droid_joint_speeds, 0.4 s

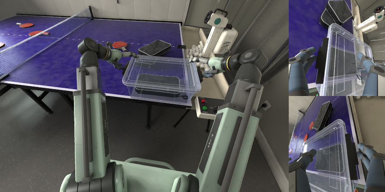R joints 19 119 70 40 -84 94, 612 -202 944, 65 45 -62, -2 -80 -60, 106, tips 0 -62 145, 12 61 147, -12 61 146. L joints 18 119 70 40 -84 95, 614 192 943, 64 -46 -61, 1 -80 60, 106, tips 0 62 146, 12 -61 147, -12 -61 147. Torso joints 346. Camera 38 12 1314, 66 10 -75, 15 -99 0

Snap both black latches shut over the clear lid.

[-0.09, 0.05, 0.001, -0.05, 0.01, 0.09, 0.16, 0.000, 0.000, 0.000, 0.000, 0.000, 0.000, 0.000, 0.007, -0.001, -0.09, 0.05, 0.001, -0.05, 0.01, 0.09, 0.16, 0.000, 0.000, 0.000, 0.000, 0.000, 0.000, 0.000, -0.006, -0.001, 0.000]
